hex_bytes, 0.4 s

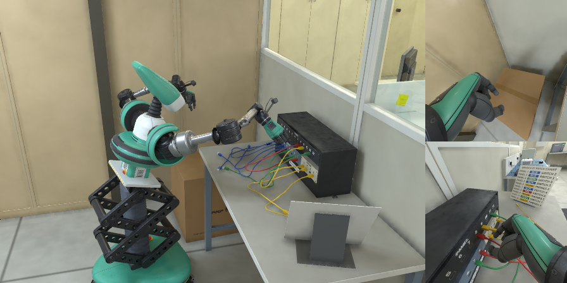R 374 805 1806, 61 77 18, 30 -1 -96, 11, tips 15 29 124, 15 65 126, 7 44 74, -10 40 66, -22 39 60. L -121 814 2322, 21 98 -8, -36 0 -93, 14, tips 15 -27 124, 15 -68 126, 6 -43 74, -10 -40 66, -21 -39 59. Base. Camera 1776, 0 41 91, 100 0 0

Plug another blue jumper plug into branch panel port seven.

5494E36A0AFE801457DA48007E580D80181C800800800800800800800800800800800800800800800800DB0800800800800800800800800800800800800800800800800800800
